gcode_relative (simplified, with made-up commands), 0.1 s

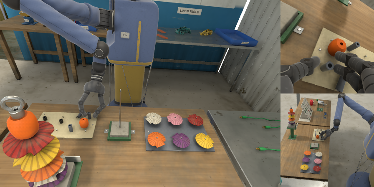R 749 -207 47, 68 -12 -72, 21 -92 34, 30, tips 0 -27 177, 15 25 178, -15 25 178. Base. Camera 1361 -14 655, -80 8 -60, 4 100 9

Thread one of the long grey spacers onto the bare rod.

G91 G1 X0.0 Y0.0 Z0.0 A0.0 B0.0 C0.0 S24.3
M100 (thumb) 0.0 5.1 0.0
M100 (index) 0.0 -4.5 -0.2
M100 (middle) 0.0 -5.7 -0.4
